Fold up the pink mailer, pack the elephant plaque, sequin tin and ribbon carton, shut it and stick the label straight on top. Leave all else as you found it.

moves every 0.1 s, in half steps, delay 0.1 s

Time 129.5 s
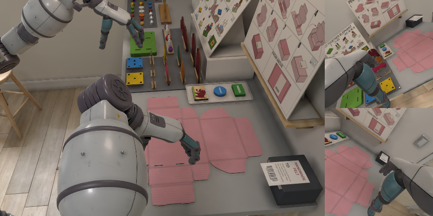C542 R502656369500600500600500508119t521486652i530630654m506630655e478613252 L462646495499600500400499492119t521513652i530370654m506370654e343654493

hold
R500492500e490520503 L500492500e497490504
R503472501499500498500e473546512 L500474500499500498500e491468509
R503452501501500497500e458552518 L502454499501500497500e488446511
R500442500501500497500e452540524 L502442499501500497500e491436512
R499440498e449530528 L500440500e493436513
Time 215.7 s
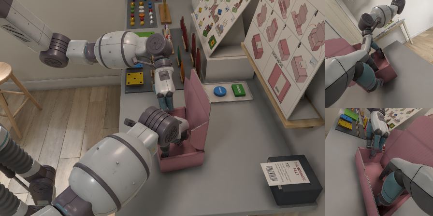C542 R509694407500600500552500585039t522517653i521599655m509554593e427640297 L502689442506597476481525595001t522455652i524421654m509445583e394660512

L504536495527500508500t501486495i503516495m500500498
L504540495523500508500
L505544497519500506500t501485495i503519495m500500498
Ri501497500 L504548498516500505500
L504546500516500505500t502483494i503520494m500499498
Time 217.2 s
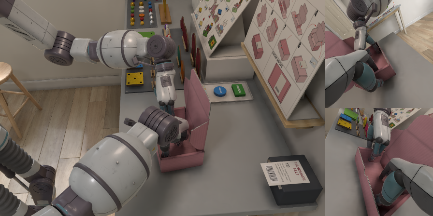C542 R509694407500600500553500585039t522517653i522600654m509554593e427640297 L502691442503599490480510597004t522456652i523420654m509444579e399658512

L503496505487500498500i501502499
Rt503505501i501495501 L504492503t501502500i501502499
L504496498511500503500t500502500
Ri500496501 L503504494527500508500t500502500i500501499
Rt502506500 L504508491534500509500t500502500
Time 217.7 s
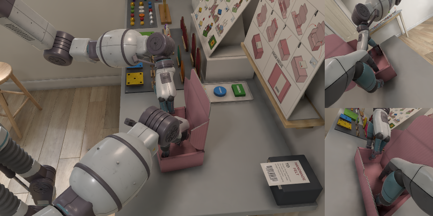C542 R510694407500600500552500585040t523515654i522598655m509554593e427640297 L503688442502600492480509598008t522459652i524418653m509444579e399658513

Ri500497500 L504512491534500509500t500502500i500501500
L504512491534500509500
Rt503507500i500498499 L504512491534500509500t500500501i500501500
L504512491534500509500t500499500i500502500
L503514494532500508500
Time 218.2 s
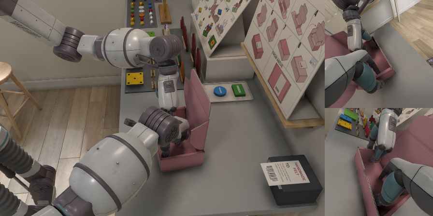C542 R510694407500600500552500585040t523516653i522598655m509554593e427640297 L503689441496598520480479596009t522461652i524418653m509444579e409654511

L503510496522500506500i500502500
hold
Ri500497500
Li499499501m500502514
Rt503507500 Lt501490498i501507499m500502511
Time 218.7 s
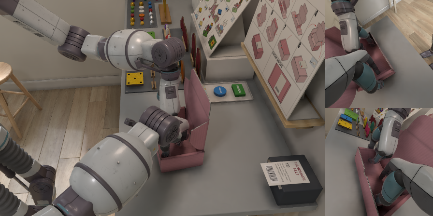C542 R510694407500600500552500585040t523516653i521599654m509554593e427640297 L503689440493594533481467592010t522462652i523418653m509444579e415651508

L504510503498500501500t500495499i500503500m500500506
L503510505487500498500m500499498
Ri500498501 L500508509475500495500t500495499i500504500
L501506511468500495500t500492498i501506499m500500498
L501504511467500493500i501508498
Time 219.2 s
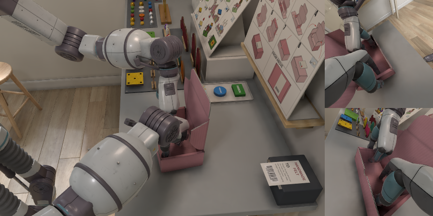C542 R510694407500600500552500585040t523516653i521599655m509554593e427640296 L502689441496598518480482596007t522459652i523418654m509445587e409653511

L501504511467500493500t501492499i502510498m500500498e452520508
Ri500498500 L501504511467500493500t501492498
L503504510467500493500t501492498i502511497
L501504511467500493500t501490498i501512497m500500499
L503504510468500495500t501490497i502513496
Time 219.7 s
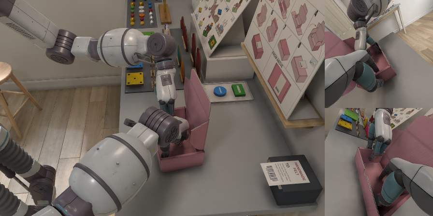C542 R510694407500600500552499585040t522516653i521599655m509554593e427640296 L502689442503599488480512597003t522456652i524421654m509445585e398658513

L503504510468500495500t501489497i502514496m500500499
L503502510467500493500t501488497i502516496m500500499
L503504510469500494500t501488496i502516495m500500498
Ri500499500 L504504507480500497500t501486496i502517495
L504502503t501485495i503519493
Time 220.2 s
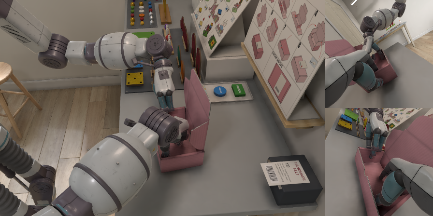C542 R509694407500600500552499585039t522516653i521599655m509554593e427640296 L502688443508592463482538591001t522455652i523421654m509445583e390662511

Rt503507500 Lt502484495i504521493m500500499
hold
Lt502482494i504522492
L504504498506500503500i503523492
Rt503508500 L504504498514500504500t501486495i502518494
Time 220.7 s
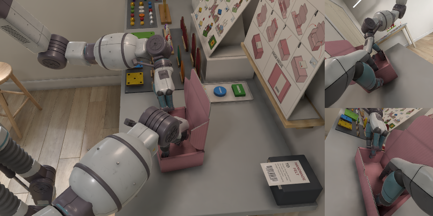C542 R510694407500600500552500585040t522516653i521599655m509554593e427640297 L502688443508593464481536591001t522455652i524422654m509445582e391661511

L504504495518500504500t501495499i501506499
L504506495518500504500t501500500i501500500
L505508497521500505500t500500499i500499500
L504510495522500506500t500498500i500501500
Ri501499499 L506510494524500507500t500499500i500501500
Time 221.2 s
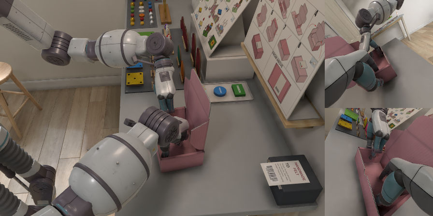C542 R509694407500600500552500585039t522517653i521599655m509554593e427640297 L502689442504598482480518596003t522456652i524419655m509445582e396658514

L505510493526500506500t500502500i500499500
Ri501499500 L507510492528500505500t500507500i500496500m500500501
L507510492529500507500t500515500i499491499m500501506
Ri500498501 L507508492529500507500t499513500i498491499m500500507
L505508493529500507500t499504500i498496499m500500507
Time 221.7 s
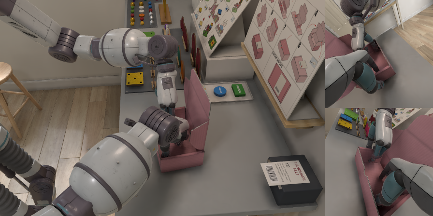C542 R510694407500600500552500585039t523517653i522600654m509554593e427640297 L503690441499600508480492598020t522469653i523410654m509446586e405655513

L505512493529500507500t499502501i498496500m499499507
L506512494526500506500m499500506
L506508499516500505500t500502500m499500505
Ri500498500 Lm500500501
Ri501498500 Li499501501
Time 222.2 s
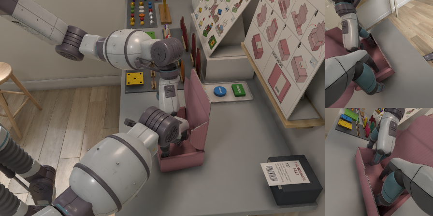C542 R509694407500600500552500585039t523517653i521600654m509554593e427640297 L503691441495596526480474594024t521471653i521406654m508446594e412652510

Rt503507501 Lt500499500i499498500
Ri501497501 L504506500t500496500i500499500m500500499
hold
hold
Rt503507500i500498500 Lt500497500
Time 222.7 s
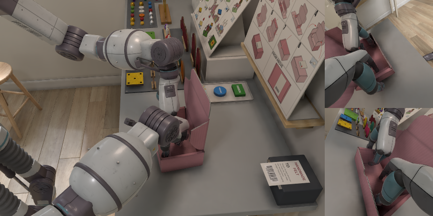C542 R510694407500600500552500585039t523517654i522599655m509554593e427640297 L503691441495597526480474594021t521467653i521405654m508446593e412652510

hold
Lt500498500
Rt503507499 Lt500498500
Lt500498500
Lt500498500
Lt500498500
Ri501498500
Lt500498500
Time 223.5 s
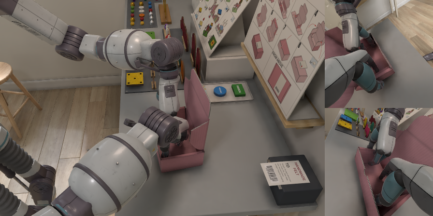C542 R510694407500600500552499585040t523516653i522599655m509554593e427640296 L503691441495597526480474594016t522462653i522406654m508446593e412652510

hold
Lt500498500
hold
Rt503507501i500498500 Lt500498500
hold
Lt500498500
Lt500497499i501506500
Lt501484495i502519497m500500497
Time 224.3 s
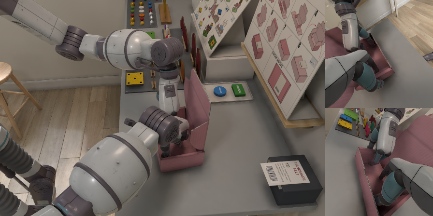C542 R510694407500600500552500585039t522516654i521599654m509554593e427640297 L503691441495597526480474594014t522460653i522405654m508446593e412652510

Lt503472489i505531493m500501496
Rt503507500 Lt503470487i504529492m500500496
Lt503468487i504527492m500500496
Lt504467486m500500496
Lt504467486i503517494m500500496
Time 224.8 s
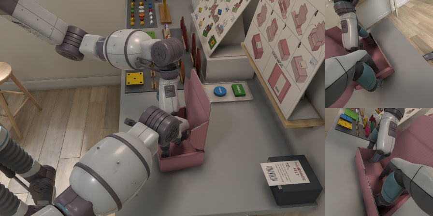C542 R510694407500600500552500585040t522516654i521599654m509554593e427640297 L503691441495596526480473594000t522455652i524425652m508444588e412652510

Lt504467485i502511496m500500496
Li501508497m500500496
hold
L504504495496500500500t504473489i501507498m500500497
Ri501499501 L504506498487500498500t503476490i500504498m500500497
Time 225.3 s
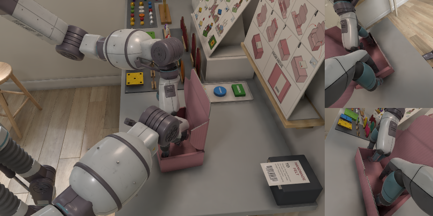C542 R510694407500600500552500585040t522516653i521599654m509554593e427640297 L502691442495596527481473594000t522453651i525429651m508442585e412652510

L503510501480500497500t503478491i500502499e468516504
L502512504477500494500t503479492i500501500m500501498
L502514504477498494500t503480492i499500500
L502520504480498497500t503481493
Rt503507500 L503524505484500500500i499500500
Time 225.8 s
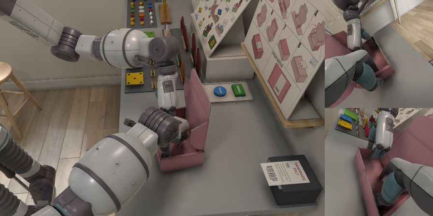C542 R509694407500600500552499585039t522517653i521600655m509554593e427640297 L502691442499599511480489597001t522454652i525428651m508439581e406654512

L503530505487500500500t501481493i500504498
Ri500498500 L503536505487498500500i500503499
Rt503506500 L502540504487498500500t501482494m500503500
Rt504505500 L503544505489498501500
Rt504505500
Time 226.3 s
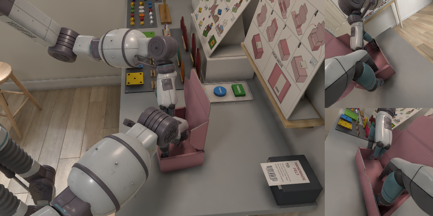C542 R509694407500600500552499585038t522518653i521601655m509554593e427640297 L503691441501600504481496598001t523456652i525430650m508440580e403655513

Rt504504500i501496499
Lm501503500
hold
Rt504503501i502495500 L502540508t502476491i501504499
Ri502495500 L502530508t503467486i502512495m500503500
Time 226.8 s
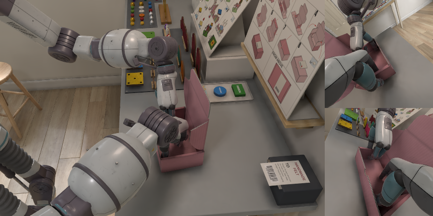C542 R509694407500600500552500585039t522518653i521601654m509554593e427640297 L503691441501600505481496598001t523457653i525430650m509440579e404655513

L502520508490498503500t502474490i502510496m500502500
Ri501494501 L501508506t500492498i500502499m500501501
Rt503504501 L501498506t500502500i500498500m500500501
Ri501495501 L503496505m500500501
Lt500501500i500501499
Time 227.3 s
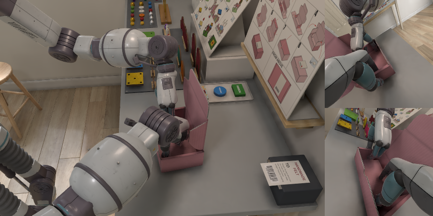C542 R510694407500600500552500585040t523515653i522598655m509554593e427640297 L502690442500600502481498598001t522456652i525428651m509441580e403656513

R495536496i501497500 L503496501i500502499
R496526497 L503490501t500504501i499498501m500500501
R498508496 L503478501t500508501i499492502m500501502
R498486496t502505500i500497500 L502468499t500506500i499492502m500500502
R496450497502500499500i500499500 L500458500t500509500i499489502m500503505
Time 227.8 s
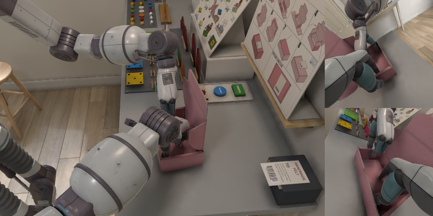C542 R510692407500600501552499585034t525520654i522595655m509554593e427639296 L503684442500600500480500598011t522463653i524421652m509441582e404655515

R491424496498498501500t498499500i499502500 L496454502501496502500t500504500i499493502m500504507
R479428491498502501500t497498500e510470476 L490460510501488502500t499506500i498491501
R469446485499508503500t497500500i499499500 L485470522499476503500i499494501m500500503
R458470477499516503500 L478482539498462501500t500507500i499492500m500500503e447514520
R453484471499522503500t499503500 L475490550498450501500t500504500i499496500e429520520
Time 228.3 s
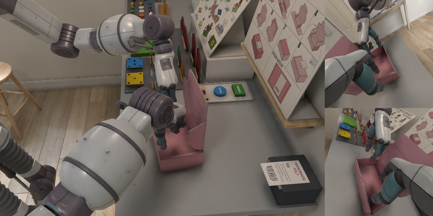C542 R506675404501600500556500583035t522520654i521596655m509554593e428634291 L502673446500600501467499595022t521470653i522410654m509445589e403653518

R453496464501524502500i500498500 L475498554500444500500t500506500i499494500m500501503e425520518
R463496461501524502500t500508499i501492499m500500498 L480498552500444500500e433518511
R474500457499524503500t500502500i500498500m500501500 L490500544501444502500t500506500i500493500e444520498
R484502454499522503500t500504500i501497500m500500501 L499502539501442502500t500504500i500496500
R496502450498520501500t499504500i500496500m500500501 L507502535501442502500t500506500i500494500
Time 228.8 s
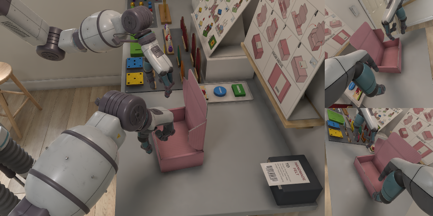C542 R496672393500600500574500567027t522525654i522592655m509555593e416633279 L497670460499600500421500562035t521479653i521400654m509446592e384659520

R502502449498518501500t500506500i501493500 L515502533502442499500t500504500i500497500
R505504450500516500500t500508499i501492500 L529504532502442499500t500506500i500494500
R507504453500516500500t500509499i501491500 L543504534503442501500t500503500i500497500
R508504455499514503500t500511500i501490500 L563506537503442501500t500506500i500495500
R508506459499512503500t500509500i501489500 L570506533503448501500t500508500i500493500
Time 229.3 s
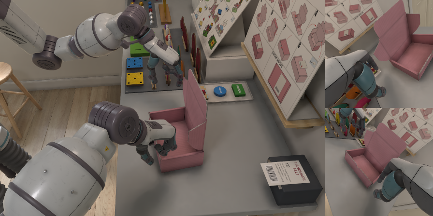C542 R497671381500600500583500556011t522536653i523581655m509554593e410630273 L505669469499600499401500517044t521485653i521395655m509446592e383663512

R506506474t500507500i500495500 L547506520502468499500t500510500i500490500
Rt500503500i501496500 L517506507502488499500t500511500i500489500
Rt500501499i500497499 Lt500510500i500490500
Rt501511496i502486496m500500497 L497502499t500507500i500495500
Rt500501500i500499500m499500500
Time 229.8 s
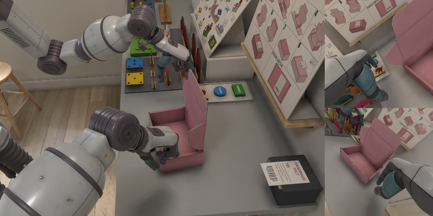C542 R498671376499600500585501553000t522544653i524571654m509554593e408628271 L513670473500600500400500497067t521500653i521379655m509445592e390665505

R500504500500500500500t500507498i501494498m500500499 Li500502500
Rt500509497i501493497m500500496 L499506498i500503500
Rt499497502i499505502m500500501 L495504498
Rt500497501i500503501m501500500
Rt500495502i499505502m500500503 Li500501500
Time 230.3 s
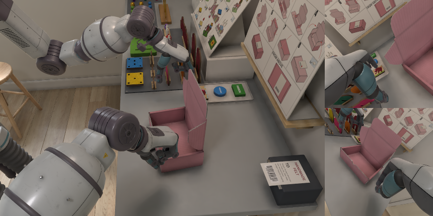C542 R498671376499600500585500553000t521548652i525568654m508554591e408629271 L513670472500600500400500497068t521502653i521382655m509445592e389665505

Rt500498501
hold
Li500499500m500500501
Lt500502500i502497500m499499509
L500502500t500506500i505493500m498493533
Lt500510499i507490499m497462554
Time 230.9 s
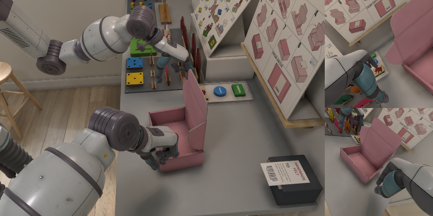C542 R498671376499600500585500553000t521545654i524572655m508554593e408629271 L512670472500600500400500497072t521505653i523379655m508445606e389665505

Lt500509499i507492499m498436548
Lm499442526
Lm501467506
Lm500482500
hold
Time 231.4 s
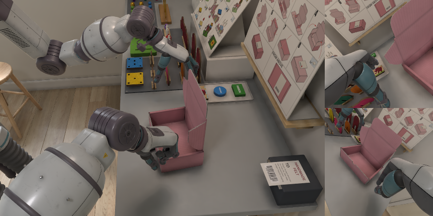C542 R498671376499600500585500553000t521545654i524572655m508554593e408629271 L513670472500600500400500497119t521514652i530370654m506379655e389665505

L507508508t500498501i500503501m500504500
L527526529502498495500t500494501i500506501m500509500
L543540550501496488500t500491501i500509501m500511500
L548546556501496488500t500489501i500509500m500509500
L544542549501498488500t501489501i500509500m500510500
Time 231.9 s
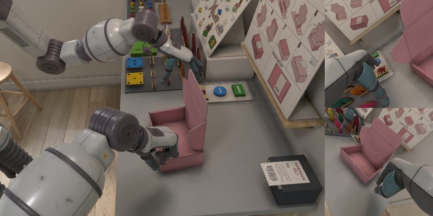C542 R498672376499600500585501553000t521545654i524572655m508554593e408629271 L519676479504600500400504496106t521507653i530379655m506382654e389665506

L538536532501498493500i500510500m500511500
L532530517i500510500m500511500
L529522503t500499498i500510500m500505500
L523520497500500500500t499495499i500510500m500505500
L519520494499500503500t499492500i500504500m500504500
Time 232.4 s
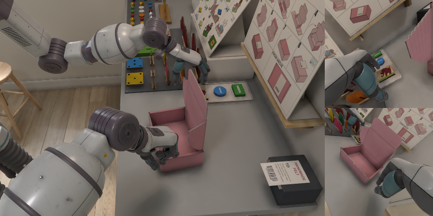C542 R498672376499600500585501553000t521545654i524572655m508554593e408629271 L529684485508600500400508495080t522497654i530395655m506396655e391664506

L516514496t500490500i500504500
L511506499t500499500i500501500m500501500
L504502500t501490500i500510499m500505499
Lt500499500i500501500m500501500
Lt500497500i500499500
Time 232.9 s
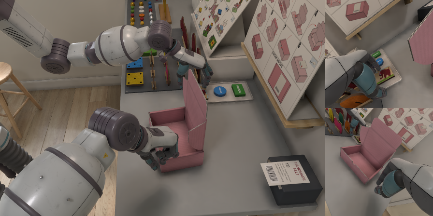C542 R498672376499600500585501553000t521545654i524572655m508554593e408629271 L532686484507600500400507494062t522485654i530404655m506402654e394663505

Lt500499499
Lt500498500
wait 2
L501498502
L501496502
hold
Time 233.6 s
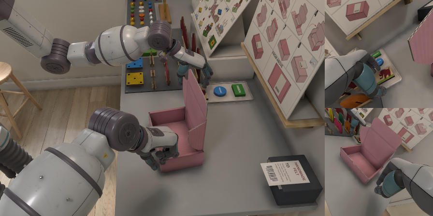C542 R498672376499600500585501553000t521545654i524572655m508554593e408629271 L532686484507600500400507494062t522483654i530401655m506401655e394663505

hold
L502502499
L515504494501500502500
L528506489500500504500
L532508487500502504500
L527514488500502504500
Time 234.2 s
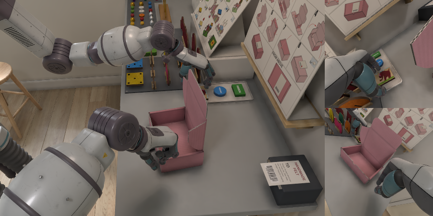C542 R498672376499600500585501553000t521545654i524572655m508554593e408629271 L536687483505600500400505495062t522483654i530401655m506401655e399662503

L517520493499500507500
L508522498499500507500
L504522500500500504500
L504518500
L504516500
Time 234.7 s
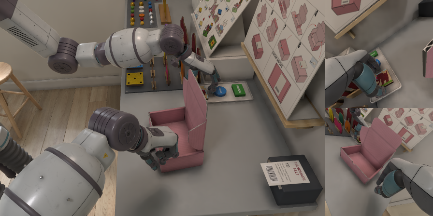C542 R498672377499600500585501553000t521545654i524572655m508554593e408629271 L539692482500600500400500495062t522483654i530401655m506401655e403661501

L502516499m500499500
hold
L500516500m500497501
L500516500
hold
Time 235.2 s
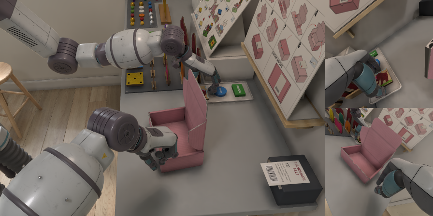C542 R498672376499600500585501553000t521545654i524572655m508554593e408629271 L539692482500600500400500495062t521484653i530401655m506402654e404661501

Lt500498500i500502500m500500501
Lt500495500i500505500m500504501
Li500505500
Li500505500m500505500
Lt500495500i500506500m500505500
Li500506500m500505500
Lt500499500i500501500m500505501
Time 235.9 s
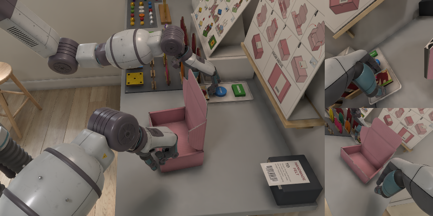C542 R498672376499600500585501553000t521545654i524572655m508554593e408629271 L539692481500600500400500495055t521482653i530408655m506406654e404661501

hold
Lm500505501
Lm500501500
Lt500493499i500505499
Lt501487499i500508499m500503499
Lt501483498i500510498m500505499
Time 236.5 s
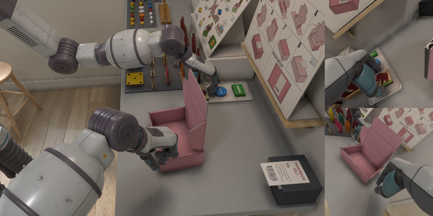C542 R498672376499600500585501553000t521545654i524572655m508554593e408629271 L540692481500600501400500495053t521483653i530410655m506409654e404661501

Lt501484498
L498514501t501483498i499509498m500505499
L498504501
L498492501
L496472500499500498500
L490452499500502496500
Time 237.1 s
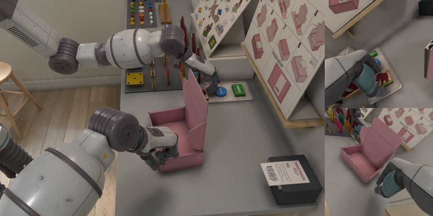C542 R498672377499600500585501553000t521545654i524572655m508554593e408629271 L539691481500600500400500495051t521481653i529410654m506410654e404661501

L473450492500504496500
L452456483499508498500
L435460476501514502500
L423462471500520504500
L416468466498526505500
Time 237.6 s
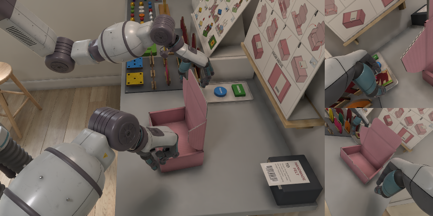C542 R498671376499600500585500553000t521545654i524572655m508554593e408629271 L530679478502600501400502501051t521481653i529410654m506410654e398662505

L412474463500532504500
L411482462500540504500
L413488461499546503500
L421496454499552503500e464490538
L432498446499554503500e480488531
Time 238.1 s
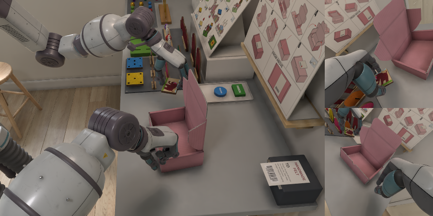C542 R498671376499600500585500553000t521545654i524572655m508554593e408629271 L507673468501600501406500533050t521481653i529410654m506410654e385661516

L452500437497556504500e505486522
L473504428497556504500e530488509
L498504417499556503500e556488490
L514506408499554503500e574488474
L526506404498552501500e584488462
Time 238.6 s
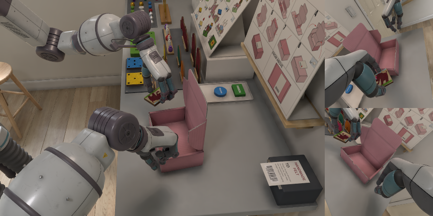C542 R498672377499600500585501553000t521545654i524572655m508554593e408629271 L496673451500600501434499575050t521481653i529410654m506410654e388658519

L530512404498548501500e584490453
L536514406498540501500e581492445
L538512414498530501500e572490443
L523510446500518500500e541494462
hold
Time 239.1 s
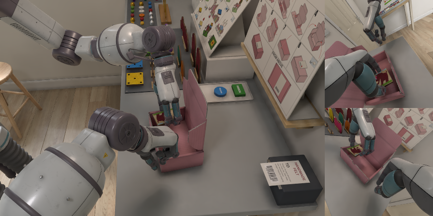C542 R498672376499600500585501553000t521545654i524572655m508554593e408629271 L504676426500600501469499595050t521481653i529410654m506410654e409656507

hold
hold
hold
L502502499
L504514498
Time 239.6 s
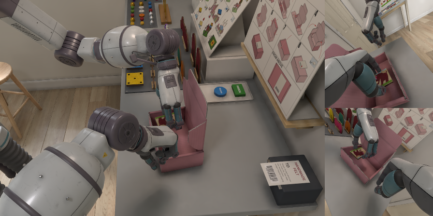C542 R498672377499600500585501553000t521545654i524572655m508554593e408628271 L505676424500600501471499596050t521481653i529410654m506410654e411655505

L504536495
L504552495
L502558499
L500554500
L498548501
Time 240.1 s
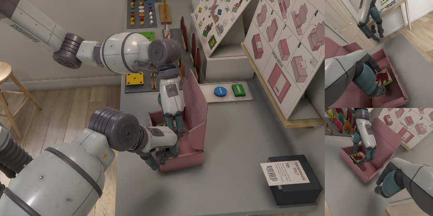C542 R498672376499600500585501553000t521545654i524572655m508554593e408628271 L506687423500600501471499596050t521481653i529410654m506410654e408657503

L500534500
L500526500
L500518500
hold
hold
